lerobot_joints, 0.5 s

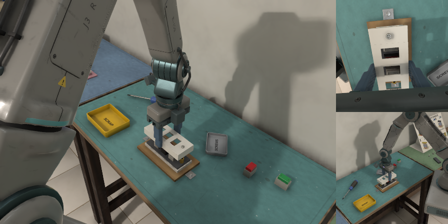R joints 5 39 1 116 -2 25 115, 508 -35 78, 0 0 -100, 88 -47 0, 58. Torso joints 601. Base. Camera -13 -214 589, 75 26 -61, 34 -94 2
{"j1.pos": 5.4, "j2.pos": 38.9, "j3.pos": 1.2, "j4.pos": 116.2, "j5.pos": -1.8, "j6.pos": 24.9, "j7.pos": 115.2, "grip.pos": 52, "t1.pos": 600.9, "forward.pos": 0.0, "left.pos": 0.0, "turn_left.pos": 0.0}

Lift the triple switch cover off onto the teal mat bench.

{"j1.pos": 13.4, "j2.pos": 35.6, "j3.pos": 1.5, "j4.pos": 119.5, "j5.pos": -2.1, "j6.pos": 25.1, "j7.pos": 107.9, "grip.pos": 47, "t1.pos": 600.9, "forward.pos": 0.0, "left.pos": 0.0, "turn_left.pos": 0.0}
